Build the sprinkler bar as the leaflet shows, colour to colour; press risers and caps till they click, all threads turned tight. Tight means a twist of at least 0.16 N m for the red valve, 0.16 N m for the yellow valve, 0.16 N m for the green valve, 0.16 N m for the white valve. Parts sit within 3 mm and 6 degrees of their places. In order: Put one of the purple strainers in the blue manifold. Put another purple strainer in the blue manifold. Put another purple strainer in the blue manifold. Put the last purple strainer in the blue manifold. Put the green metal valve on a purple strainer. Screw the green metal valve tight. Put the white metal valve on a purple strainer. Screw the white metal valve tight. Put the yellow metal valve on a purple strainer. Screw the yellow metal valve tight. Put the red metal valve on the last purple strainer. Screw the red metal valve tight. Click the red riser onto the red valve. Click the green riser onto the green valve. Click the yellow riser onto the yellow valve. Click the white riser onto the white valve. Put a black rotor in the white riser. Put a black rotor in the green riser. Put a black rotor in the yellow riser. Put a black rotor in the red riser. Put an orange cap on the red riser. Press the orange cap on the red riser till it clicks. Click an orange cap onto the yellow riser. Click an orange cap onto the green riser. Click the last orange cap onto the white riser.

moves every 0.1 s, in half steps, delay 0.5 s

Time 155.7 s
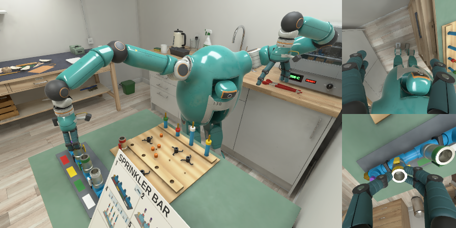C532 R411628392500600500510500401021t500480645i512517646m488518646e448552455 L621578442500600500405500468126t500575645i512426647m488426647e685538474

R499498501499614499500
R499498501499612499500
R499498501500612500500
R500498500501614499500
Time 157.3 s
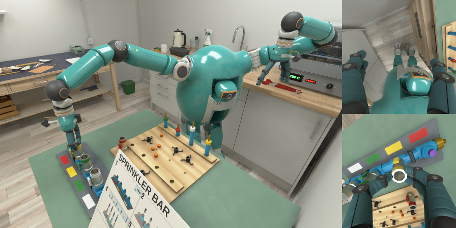C532 R411628392500600499468501595020t500480645i512516646m488518646e448551454 L621578442500600500405500468126t500575645i512426647m488426647e685538474

Rt500499500i500501500m500501500
R501496501t500498500i500502500m500502500
Rt500498500i500503500m500503500
Rt500497500i500504500m500504500
Rt500493500i500510500m500509500
Rt500493500i500508500
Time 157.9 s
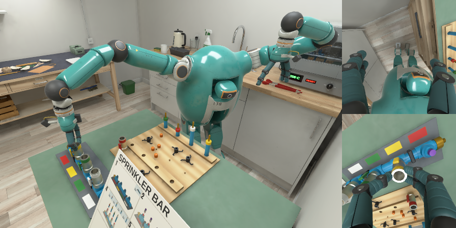C532 R411628392500600500468500595022t500479645i512517646m488518647e448551454 L621578442500600500405500468126t500575645i512426647m488426647e685538474

Rt500497500i500506500
R503496500500498500500
R510478502500490500500
R522462507500476500500t500499500i500502500m500501500
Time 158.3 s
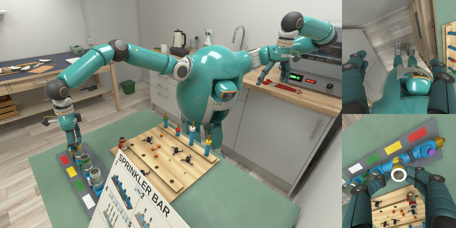C532 R411628392500600500469500595032t500473645i512523646m488523647e448550454 L621578442500600500405500468126t500575645i512426647m488426647e685538474

R554468513500442500500m500501500
R584486517500408500500
R593498511500394500500e520454525
R591502500503390500500e512474516
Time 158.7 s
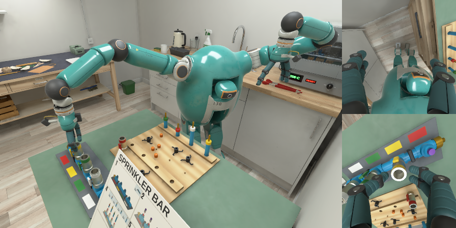C532 R412626392500600500466500594041t500470645i512528646m488529647e449549455 L621578442500600500405500468126t500575645i512426647m488426647e685538474

R586506485503388500500
R581508474500388500500
R579512465501390499500
R575512458501390499500
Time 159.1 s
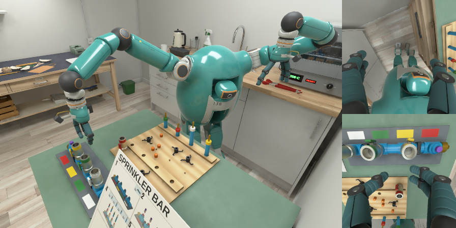C532 R428621395500600499418500557043t500469645i512530646m488530647e453537461 L621578442500600500405500468126t500575645i512426647m488426647e685538474

R572512452500390500500
R573514449500390500500
R571516448501390499500
R570516446501390499500
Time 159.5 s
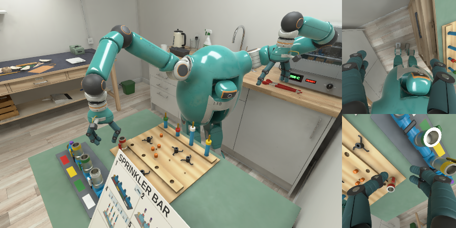C532 R446623390500600500403500476044t500469645i512530646m488530647e452540460 L621578442500600500405500468126t500575645i512426647m488426647e685538474

R570518446500390500500
R571520448499390499500
R568520453500396500500
R560518463500406500500e529546451
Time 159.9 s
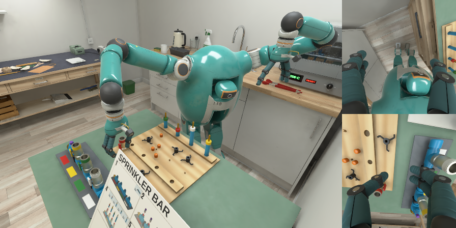C532 R462626379500600501455500411044t500469645i512530646m488530647e448555451 L621578442500600500405500468126t500575645i512426647m488426647e685538474

R551516473500426500500
R536512484500448500500
R519510491500472500500
hold
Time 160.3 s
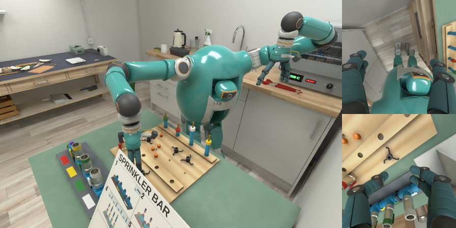C532 R478630368500600500534500406044t500469645i512530646m488530647e451574437 L621578442500600500405500468126t500575645i512426647m488426647e685538474

R499500501
hold
hold
B494498500
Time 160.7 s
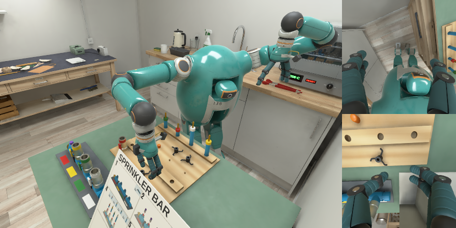C532 R487632363500600501570501428044t500469645i512530646m488530647e456579431 L621578442500600500405500468126t500575645i512426647m488426647e685538474

B484494500
B472489501
B462484502
B453481502
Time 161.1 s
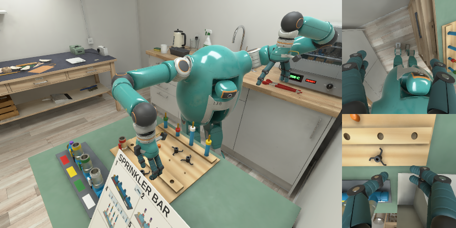C532 R486632363500600500570501428044t500469645i512530646m488530647e455579431 L621578442500600500405500468126t500575645i512426647m488426647e685538474

B447479502
B443477502
B441476502
B443477502
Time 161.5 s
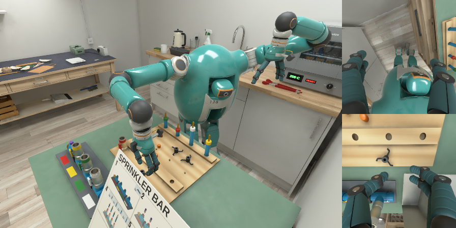C532 R479632372499600501570501428044t500469645i512530646m488530647e448579440 L614578451500600501405500468126t500575645i512426647m488426647e678538484

B446479502
R503500497 B451481501
B458483501
B467486501
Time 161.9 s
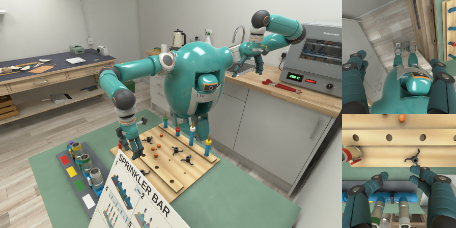C532 R463632392500600500570501429044t500469645i512530646m488530647e431579460 L597578472500600500405500467126t500575645i512426647m488426647e660538505

B478491501
R503502495500498500500 B489496501
hold
R504500496
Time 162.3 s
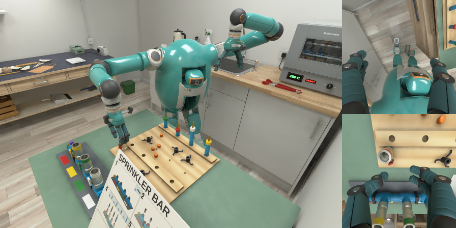C532 R449632408500600500571500429044t500469645i512530646m488530647e419578474 L583578489500600500406500467126t500575645i512426647m488426647e648538519

hold
hold
hold
hold
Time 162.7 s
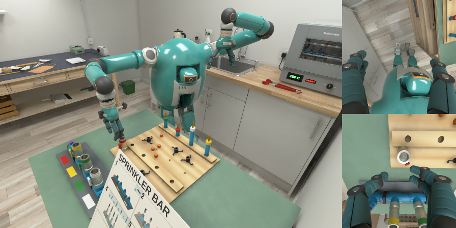C532 R443632415500600500571500430044t500469645i512530646m488530647e412579482 L577578496500600500406500467126t500575645i512426647m488426647e641538529

hold
R514508507
R527514516
R530522519
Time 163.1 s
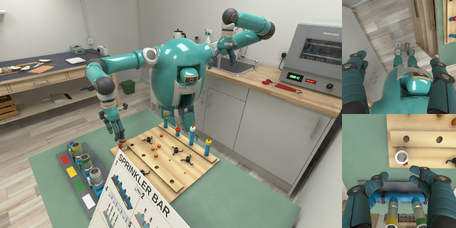C532 R444632414500600500571500430044t500469645i512530646m488530647e412578482 L577578495500600500406500467126t500575645i512426647m488426647e641538528

R527528516
R516528510
R505526503t500504500i500496500m500495500
R500518500t500512500i500488500m500488500
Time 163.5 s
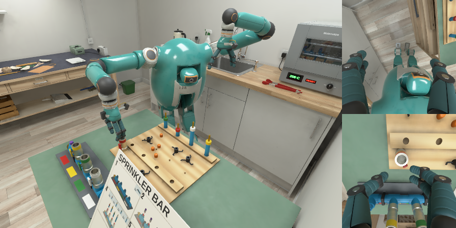C532 R446633415500600500571500430044t500469645i512530646m488530647e412579482 L577578495500600500406500467126t500575645i512426647m488426647e641538528

R500508500t500506500i500495500m500496500
Rt500505499i500496499m500496499
Rt500503500i500497500m500496500
Rt500504499i500497500m500496499
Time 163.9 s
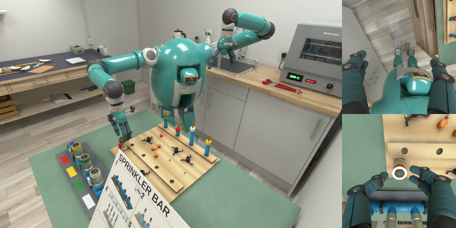C532 R450639418500600500571500430043t500469645i512530646m488530647e411581482 L577578495500600500406500467126t500575645i512426647m488426647e641538528

Rt500509497i500493498m500492498
Rt500513495i500491497m500490496
hold
Rt500510497i500493498m500491497
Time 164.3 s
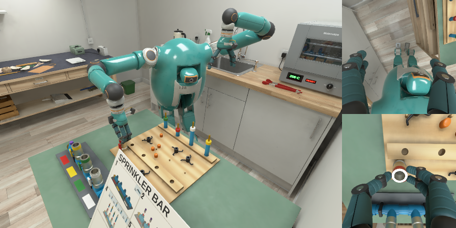C532 R450641418500600500571500430027t500478645i512522646m488522646e411582482 L577578495500600500406500467126t500575645i512426647m488426647e641538528

Rm500492498
R499496499
R487476498500502500500
R472454495500506500500
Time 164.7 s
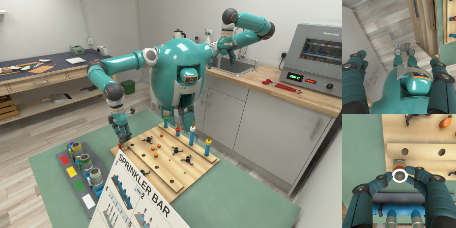C532 R450641418500600500571500430022t500480644i512519646m488520646e411582482 L577578495500600500406500467126t500575645i512426647m488426647e641538528

R447444494500510500500
R423442491500514500500m500490497
R409446490500518500500t500512496i500492498m500489497
R406452490500518500500t500513495i500491497m500488496
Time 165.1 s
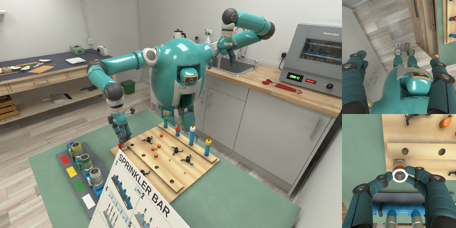C532 R450640418500600500571500430023t500480645i512519646m488520646e411582482 L577578495500600500406500467126t500575645i512426647m488426647e641538528

R403458490500518500500t500514495i500490497
R402464488499518501500i500489497m500487496
R400470487499520501500t500514495
R399474488500520500500
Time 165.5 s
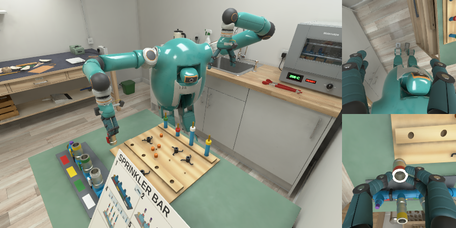C532 R436628416500600500565500424022t500480645i512519646m488520646e409575485 L577578495500600500406500467126t500575645i512426647m488426647e641538528

R404484488501518501500
R414492490500516503500
R434500492499512501500
R454504493500510500500
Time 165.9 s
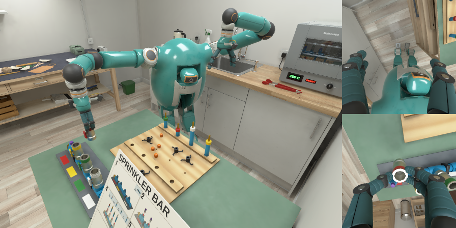C532 R415620413500600500553500415022t500480645i512519646m488520646e408571488 L577578495500600500406500467126t500575645i512426647m488426647e641538528

R476504497
hold
R500500500500500503500
hold
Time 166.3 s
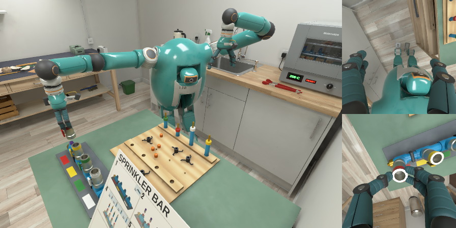C532 R393617411501600500541500409022t500480645i512519646m488519646e412572482 L577578495500600500406500467126t500575645i512426647m488426647e641538528

R503500497
R520504493497500503500
R538512488494500502500
R530520492
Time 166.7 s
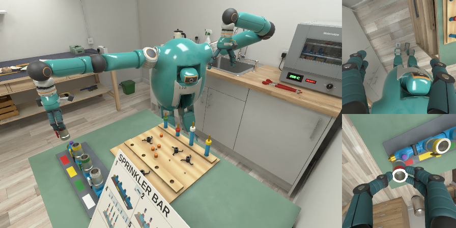C532 R390617410501600500538500408022t500480645i512519646m488519646e414572480 L577578495500600500406500467126t500575645i512426647m488426647e641538528

R514526498
R504520499
R501512499
R500508497
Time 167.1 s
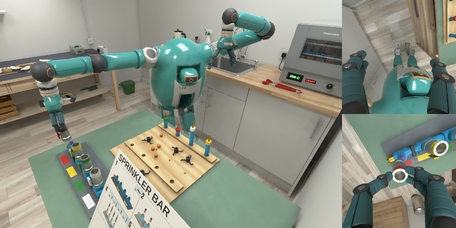C532 R393618409499600499538499408022t500480645i512519646m488519646e413573481 L577578495500600500406500467126t500575645i512426647m488426647e641538528

R499510499
R499508501
R500510503
hold
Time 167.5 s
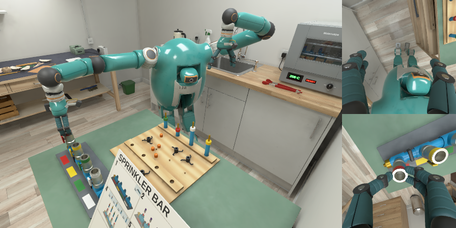C532 R396623408499600498538498408022t500480645i512519646m488519647e411575483 L577578495500600500406500467126t500575645i512426647m488426647e641538528

hold
hold
R500498500
hold
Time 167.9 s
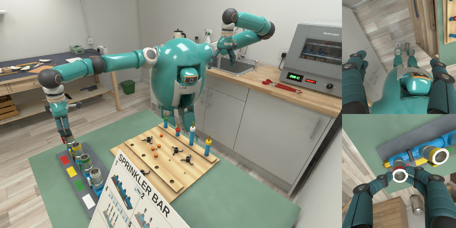C532 R396624408499600497538498408022t500480645i512519646m488519647e411575482 L577578496500600500406500467126t500575645i512426647m488426647e641538528

R500504500
R500508500
hold
R499506499500504500500
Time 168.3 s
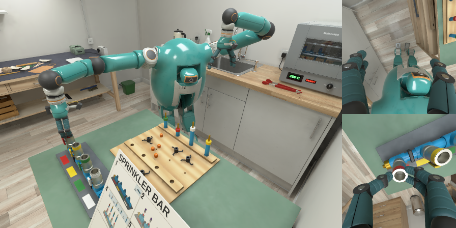C532 R396626408499600498538498408022t500480645i512519646m488519647e411576483 L577578495500600500406500467126t500575645i512426647m488426647e641538528

R499506499500528500500e500494500
R500504500500556500500
R500504500500582500500
R500506500501598499500
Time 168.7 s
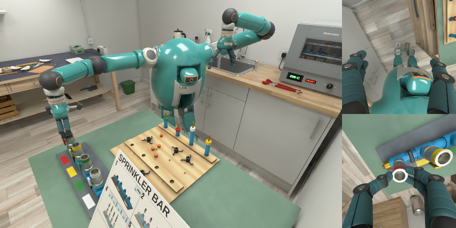C532 R396626408499600498538498408022t500480645i512519646m488519647e411576483 L577578496500600500406500467126t500575645i512426647m488426647e641538528

R501504499501604499500
R500504497500606500500
R500504500500606500500
R500504500501606499500
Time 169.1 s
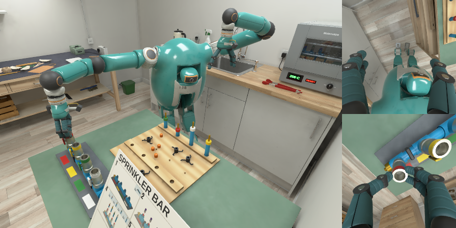C532 R396626408498600498501498400022t500480645i512519646m488519646e411575483 L577578496500600500406500467126t500575645i512426647m488426647e641538529

R499504499501606499500
R499504499501604499500
R500504500500606500500e503498492
R500504500501604501500
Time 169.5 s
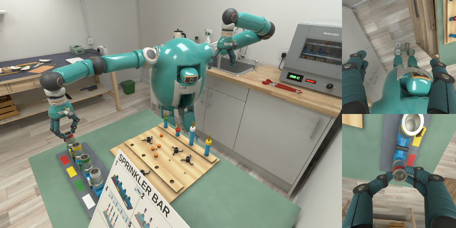C532 R397626408498600499430498429022t500480645i512519646m488519646e412576482 L577578496500600500406500467126t500575645i512426647m488426647e641538528

R500504500501604499500
R499504499501606499500
R500504500501606499500
R500502500500602500500
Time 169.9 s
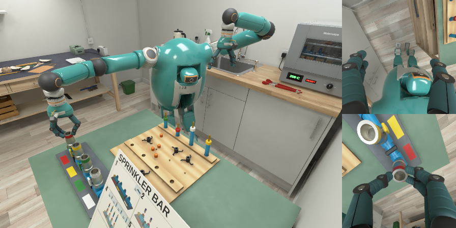C532 R397626408498600501400498501022t500480645i512519646m488519646e413577480 L577578495500600500406500467126t500575645i512426647m488426647e641538528

R500504500500590500500
R500502500501572499500
R500502500501542499500
hold
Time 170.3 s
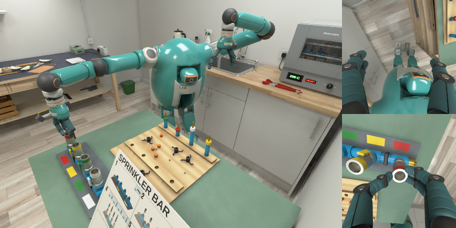C532 R396626408500600502430499571022t500480645i512519646m488519646e415577478 L577578495500600500406500467126t500575645i512426647m488426647e641538528

hold
Rt500511497i500493498m500490497
R501500499t500504499i500498499m500497499
R501498499t500499500i500501500m500501500
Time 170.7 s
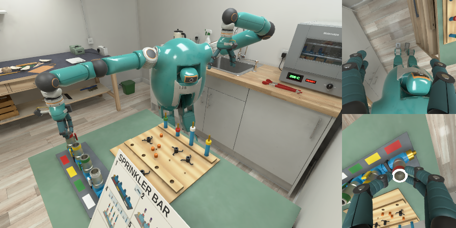C532 R396626407501600502475498597022t500480645i512519646m488519646e415578478 L577578495500600500406500467126t500575645i512426647m488426647e641538528

R500496500500494500500t500498500i500502500m500502500
R501498501500468500500t500497500i500503500m500503500
R501498501500438500500t500496500i500504500m500504500
R500498500500412500500t500495500i500505500m500506500e500492503
R499500499499394501500m500504500
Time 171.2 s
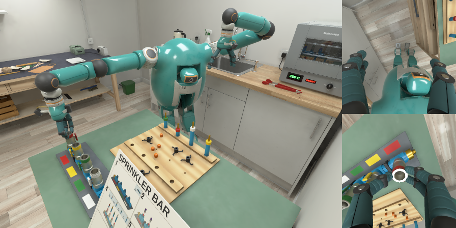C532 R396626407501600502476498597024t500479645i512520646m488520647e416578478 L577578495500600500406500467126t500575645i512426647m488426647e641538528

R500500500499386501500
R500500500500384500500
R500500500500384500500t500499500i500501500
R500500500500384500500
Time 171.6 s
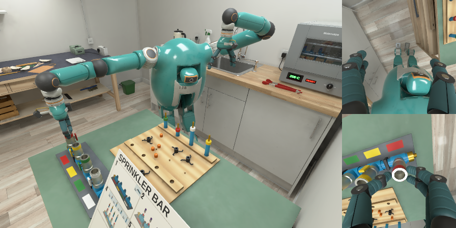C532 R396626408501600503446498584031t500476645i512523646m488524647e415578478 L577578495500600500406500467126t500575645i512426647m488426647e641538528

R500500500500386500500
R500500500500386500500
R500500500500386500500
R500500500500386500500e495490510
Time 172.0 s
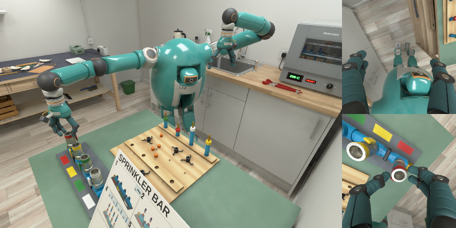C532 R396626407498600502400498502037t500472645i512526646m488527647e414577479 L577578496500600500406500467126t500575645i512426647m488426647e641538528

R500500500500384500500
R499498501500386500500
R500504500500386500500
R500500500500384500500
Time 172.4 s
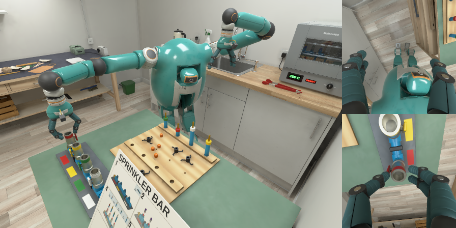C532 R396626407497600500434498425038t500472645i512527646m488527647e413577480 L577578495500600500406500467126t500575645i512426647m488426647e641538528

R500500500500384500500
R500500500500384500500
R500500500500384500500
R500500500500384500500
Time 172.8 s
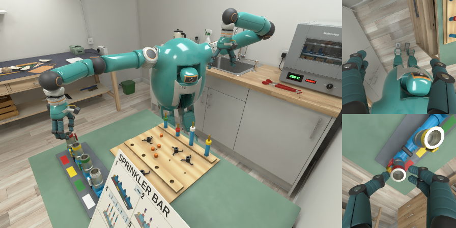C532 R396626408498600498515498401038t500472645i512527646m488527647e412575482 L577578495500600500406500467126t500575645i512426647m488426647e641538529

R500500500500386500500
R500500500500386500500
R500500500500384500500
R499500499499388501500e503494497
